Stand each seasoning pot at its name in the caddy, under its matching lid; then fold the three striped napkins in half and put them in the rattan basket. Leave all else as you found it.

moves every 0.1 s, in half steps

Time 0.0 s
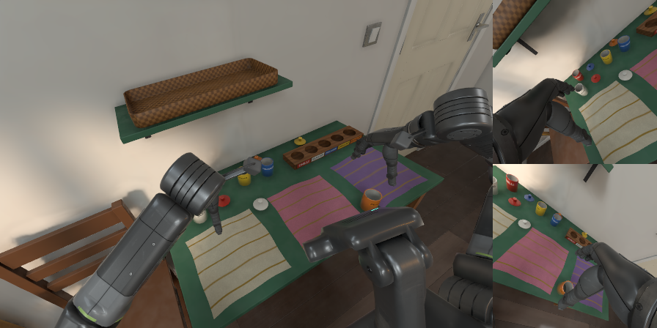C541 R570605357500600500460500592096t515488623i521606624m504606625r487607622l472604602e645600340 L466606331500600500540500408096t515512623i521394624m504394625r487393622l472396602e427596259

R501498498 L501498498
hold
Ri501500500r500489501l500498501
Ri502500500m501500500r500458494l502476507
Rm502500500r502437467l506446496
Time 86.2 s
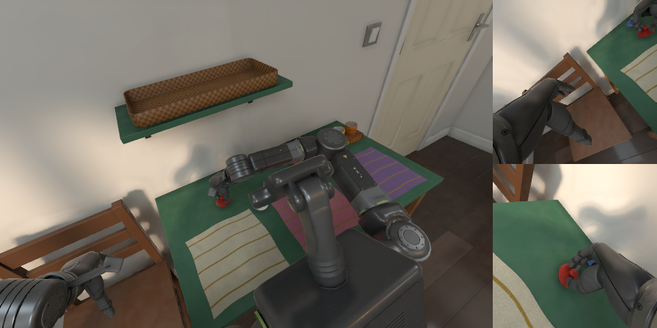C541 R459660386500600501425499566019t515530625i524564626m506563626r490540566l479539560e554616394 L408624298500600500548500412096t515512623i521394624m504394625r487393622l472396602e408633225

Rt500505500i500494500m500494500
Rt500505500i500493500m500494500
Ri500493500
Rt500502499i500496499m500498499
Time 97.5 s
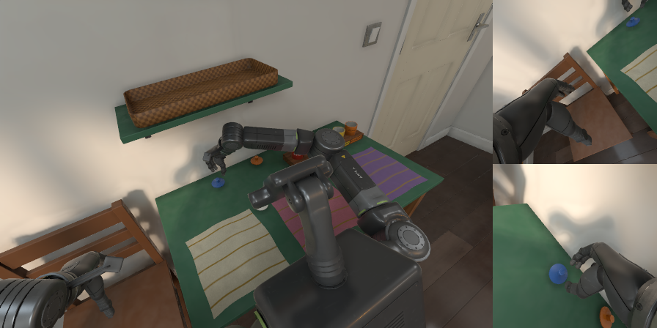C541 R454649411501600500425500566036t515522625i524572626m507572626r490540566l478539560e552615393 L408624298500600500548500412096t515512623i521394624m504394625r487393622l472396602e408633226

R481520495e479506494
R494514498
R501506498
hold
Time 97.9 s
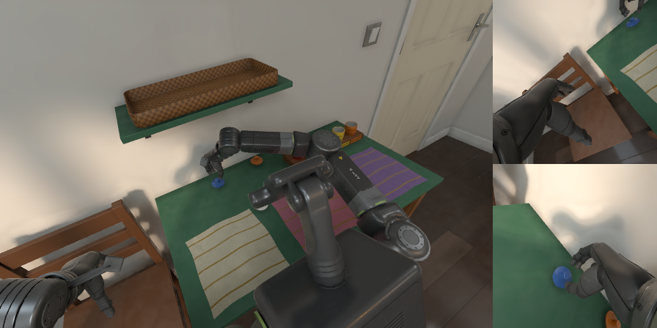C541 R452652411500600500425500567036t515522625i524572626m507572626r490540566l478539560e549616393 L408624298500600500548500412096t515512623i521394624m504394625r487393622l472396602e408633226

hold
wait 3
R504496501
hold
hold
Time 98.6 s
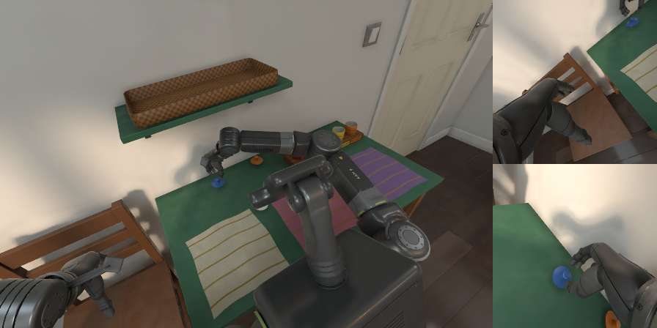C541 R452652411500600500425500567036t515522625i524572626m507572626r490540566l478539560e550616393 L408624298500600500548500412096t515512623i521394624m504394625r487393622l472396602e408633226

hold
R503506499t500501500i500499500m500499500
R503516499t500502500
R503528499t501506499i500496499m500497499r500500499l501500499
R503534499t500502500i500498500m500498500r499500500l501500500
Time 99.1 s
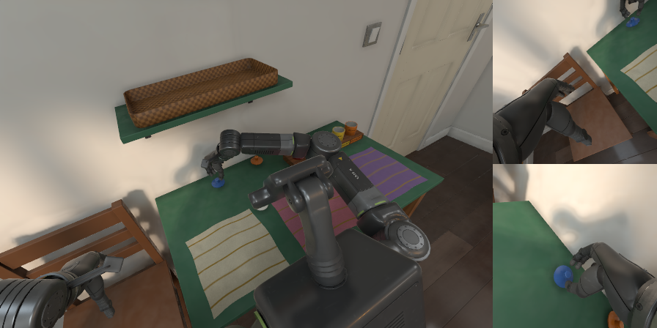C541 R452655411500600501425500567032t515524624i524570625m507571625r490540566l479539559e550618393 L408624298500600500548500412096t515512623i521394624m504394625r487393622l472396602e408633226

R503530499499498502500i500499500r500500501
R503520499r500500501
R502508501
hold
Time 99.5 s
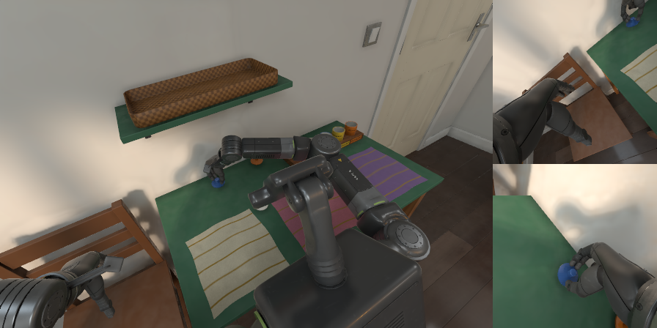C541 R452660411500600500425500566030t515524625i524569625m507570625r490540566l479539560e551621394 L408624298500600500548500412096t515512623i521394624m504394625r487393622l472396602e408633226

R503498499
hold
hold
Rt500506500i500495500m500495500
hold
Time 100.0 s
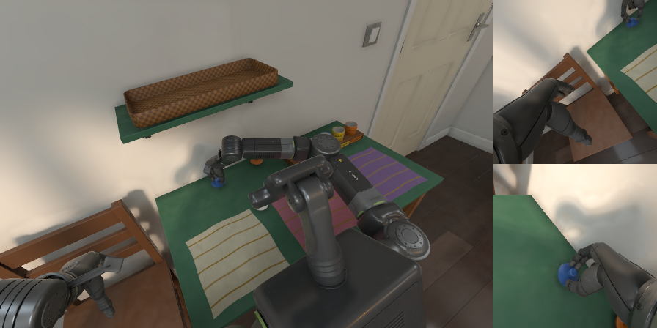C541 R452660411500600500425500566025t515527625i524567626m507567626r490540566l479539560e551621394 L408624298500600500548500412096t515512623i521394624m504394625r487393622l472396602e408633226

Rt500506500i500494500m500494500
Rt500505500i500494500m500494500
Rt500505500i500494500m500494500
Rt500505500i500494500m500494500
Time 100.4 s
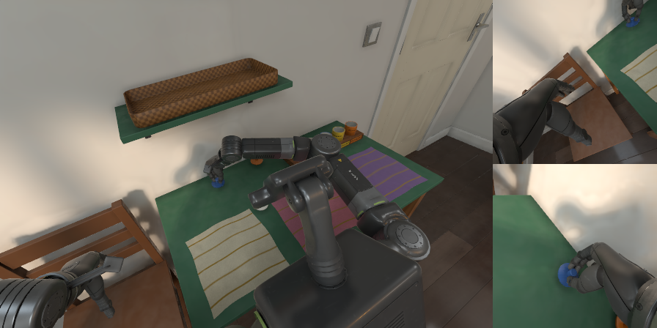C541 R452660411500600500425500566011t515534625i524560626m507560626r490540566l479539560e551621394 L408624298500600500548500412096t515512623i521394624m504394625r487393622l472396602e408633226

Rt500505500i500494500m500494500
Rt500502499i499498499m500499499
Rt501507497i499497498m500498498r500500499l500500499
Rt501511496i499496498m499496497r500500497l500500498
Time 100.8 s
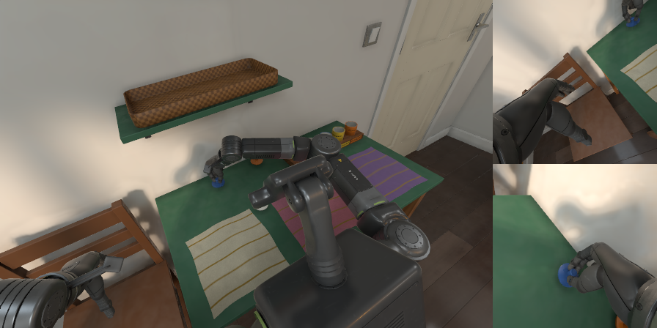C541 R452660411500600500425500566009t515534625i524558626m507558625r490540566l479539559e551621394 L408624298500600500548500412096t515512623i521394624m504394625r487393622l472396602e408633226

Rt501513496i499494498m499494498l501500497
Rt501511497r500500497
Ri498493498m500495498r500500497l501500497
Rr500500497
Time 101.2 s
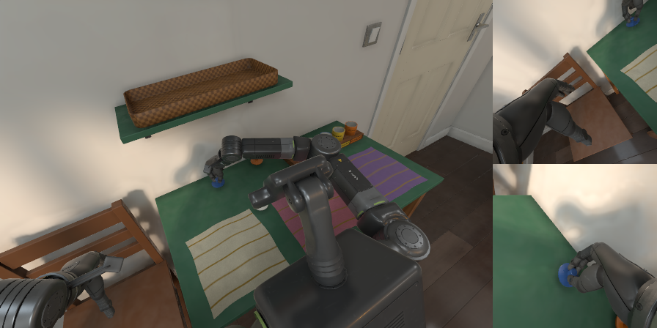C541 R452660411500600500425500566007t515536624i524558626m506557625r490540562l479539556e551621394 L408624298500600500548500412096t515512623i521394624m504394625r487393622l472396602e408633226

Rr500500497l500500498
Rr500500497l500500498
hold
R503494499m500496498r500501498l500501498
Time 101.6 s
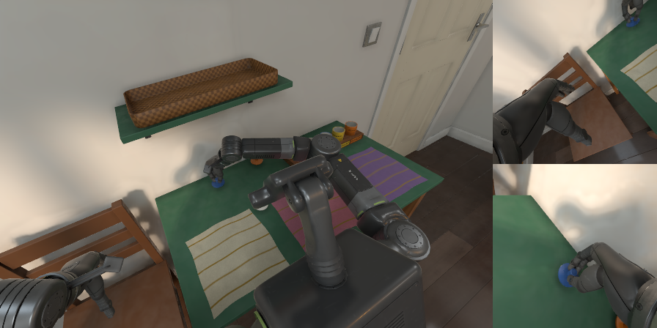C541 R452660411500600500425500566007t515536624i524558626m506557625r490539559l479539553e551621394 L408624298500600500548500412096t515512623i521394624m504394625r487393622l472396602e408633226

R503484499
R504470500
R511454498498502499500r499501499l500501499
R524444499e512468496
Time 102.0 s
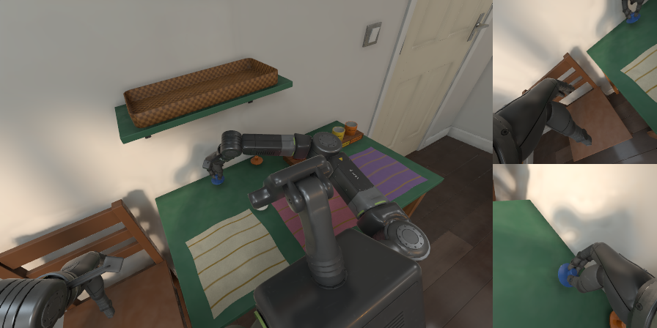C541 R453655411500600500425500566007t515536624i524558626m506557625r490541557l479540552e551619394 L408624298500600500548500412096t515512623i521394624m504394625r487393622l472396602e408633226

R551446502501504498500
R576456508r500502499l500501499
R594470511500504500500
R596476511498506499500
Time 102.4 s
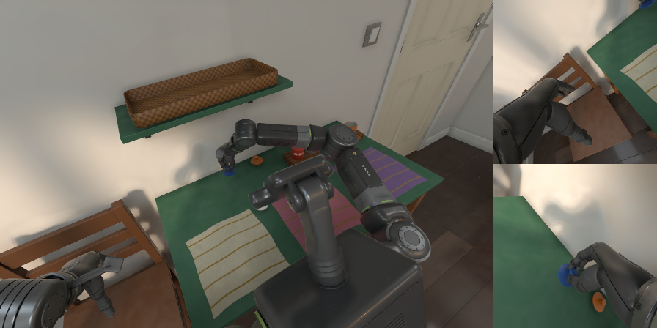C541 R468646413500600500427500568007t515536624i524558626m506557625r490543556l478542551e562614396 L408624298500600500548500412096t515512623i521394624m504394625r487393622l472396602e408633226

R597480509498506499500
R597480509500504500500e581496506
R597480509500504500500e585496501
R598480512500504500500e585498496
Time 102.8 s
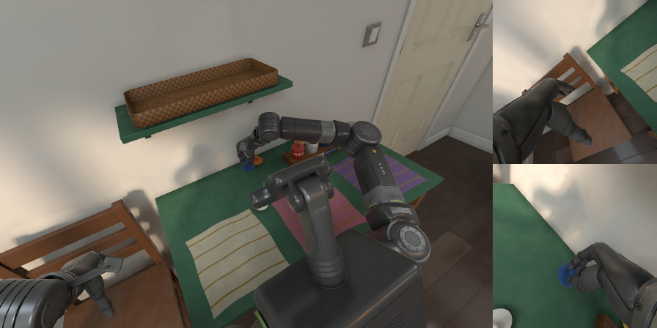C541 R488643415500600500429500571007t515536624i524558626m506557625r490543556l478542551e580614397 L408624298500600500548500412096t515512623i521394624m504394625r487393622l472396602e408634226

R596480511498504499500
R597480510498506499500
R595480509
R597480509501504498500
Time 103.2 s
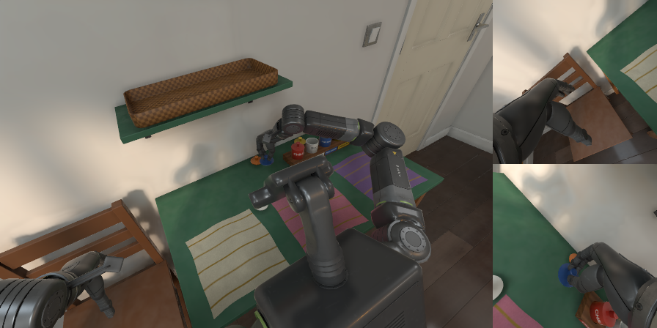C541 R507639417500600500432500573007t515536624i524558626m506557625r490543556l478542551e597615395 L408624298500600500548500412096t515512623i521394624m504394625r487393622l472396602e408634225

R597480514501504498500e575504477
R597480516500506500500
R594482523
R594486530498504499500
